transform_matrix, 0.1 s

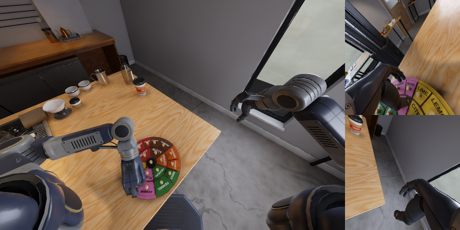R 450 -267 1152, 0 0 -100, 100 2 0, 44, tips 15 17 125, 24 76 126, 6 77 126, -10 40 66, -21 39 59. L 204 157 1009, 0 0 -100, 97 24 0, 47, tips 15 -14 124, 24 -76 125, 6 -77 125, -10 -40 66, -21 -39 59. Base. Camera 111 2 1531, 65 2 -76, 3 -100 0
right matrix: -0.019 1.000 0.002 0.450 1.000 0.019 0.000 -0.267 0.000 0.002 -1.000 1.152; gripper: 0.044; thumb: 0.015 0.017 0.125; index: 0.024 0.076 0.126; middle: 0.006 0.077 0.126; ring: -0.010 0.040 0.066; little: -0.021 0.039 0.059
left matrix: -0.241 0.971 -0.003 0.204 0.971 0.241 0.002 0.157 0.003 -0.002 -1.000 1.009; gripper: 0.047; thumb: 0.015 -0.014 0.124; index: 0.024 -0.076 0.125; middle: 0.006 -0.077 0.125; ring: -0.010 -0.040 0.066; little: -0.021 -0.039 0.059
base: 0.000 0.000 0.000

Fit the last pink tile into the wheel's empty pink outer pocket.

right gripper: 0.077; thumb: 0.015 0.000 0.124; index: 0.024 0.093 0.126; middle: 0.006 0.092 0.125; ring: -0.010 0.040 0.065
left matrix: -0.258 0.966 -0.004 0.207 0.966 0.258 0.002 0.156 0.003 -0.003 -1.000 1.046; gripper: 0.078; thumb: 0.015 0.000 0.124; index: 0.024 -0.093 0.125; middle: 0.006 -0.094 0.125; ring: -0.010 -0.040 0.065; little: -0.021 -0.039 0.060
